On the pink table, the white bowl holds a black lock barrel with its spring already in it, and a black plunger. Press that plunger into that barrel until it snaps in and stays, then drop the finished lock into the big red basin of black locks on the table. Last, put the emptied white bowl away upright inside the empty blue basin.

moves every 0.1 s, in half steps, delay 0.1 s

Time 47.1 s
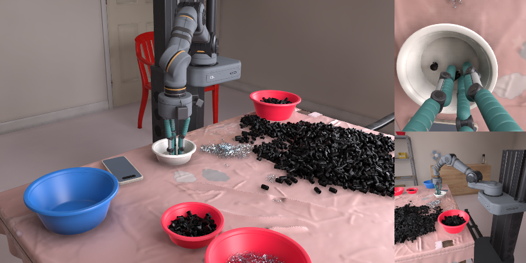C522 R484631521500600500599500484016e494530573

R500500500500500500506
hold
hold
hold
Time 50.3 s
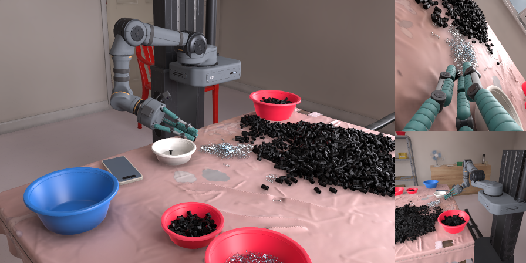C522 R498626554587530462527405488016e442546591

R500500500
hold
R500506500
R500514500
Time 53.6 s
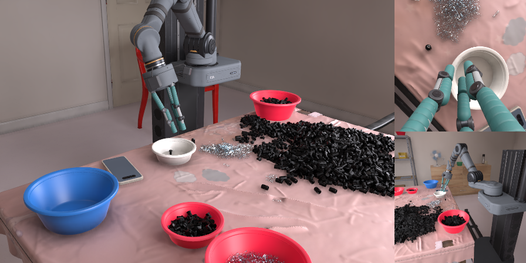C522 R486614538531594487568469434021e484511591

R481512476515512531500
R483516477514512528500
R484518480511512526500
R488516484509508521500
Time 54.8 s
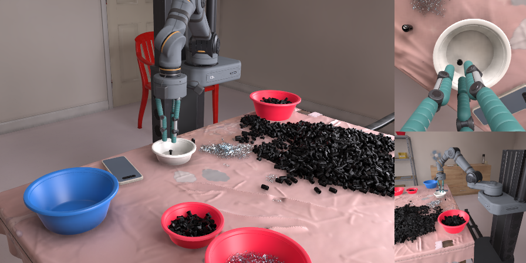C522 R480621531500600500564500423021e493519581

R500534500
R499530502
R500524500
R500514500
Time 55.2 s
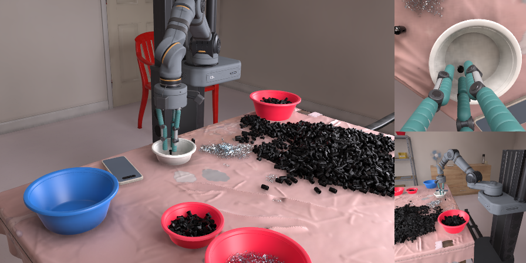C522 R480628531500600500564500423021e493522579

hold
hold
R500498500500500500479
hold
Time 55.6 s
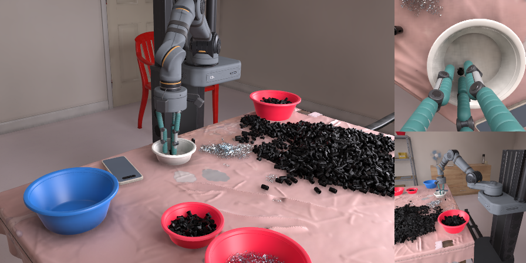C522 R480629531500600500564500423021e493522579

hold
hold
hold
hold
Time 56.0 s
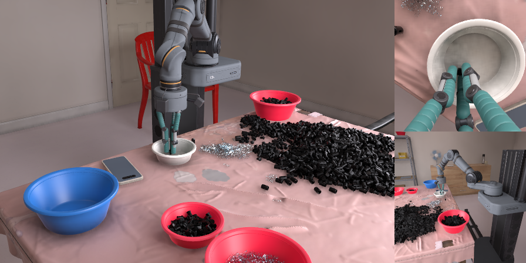C522 R480629531500600500564500423011e493522579

hold
hold
hold
hold
R500484500
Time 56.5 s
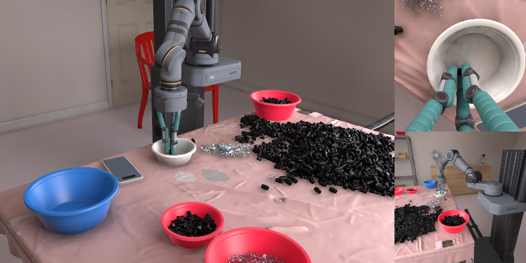C522 R480629531500600500564500423010e493522579

R500464500
R503444504
R510438512500502500500
R529456538500504500500
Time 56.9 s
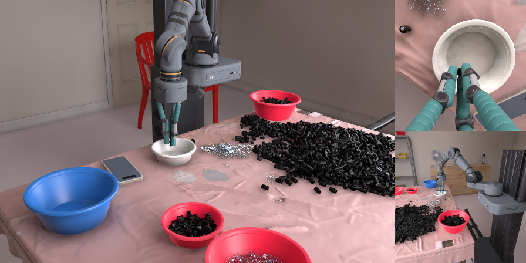C522 R481619532500600499564500423010e494516583

R548480562502508501500
R557496571503508499500
R556504569503508499500
R546516558503506499500
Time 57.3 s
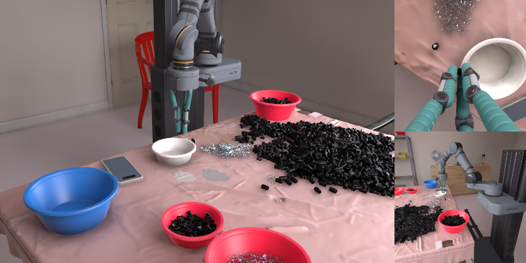C522 R492616546500600499559499419010e503507593

R536526547502504501500
R526528532
R516526520501502498500
R507516508
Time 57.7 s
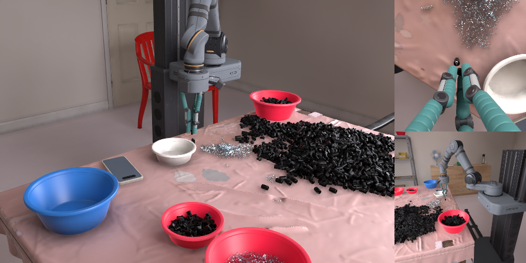C522 R498621553499600500558500418010e507506595

R501506503
hold
hold
R502502501
R501506503
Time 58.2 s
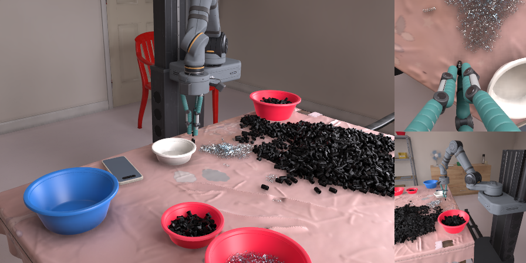C522 R498623554500600500557500418010e507506594

R501508503
R500508500
R500506500
R500506500
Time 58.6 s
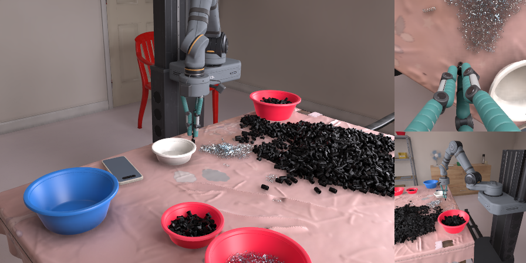C522 R498624554500600500557500418010e507507594

R500508500
R500508500
R500510500
R500512500
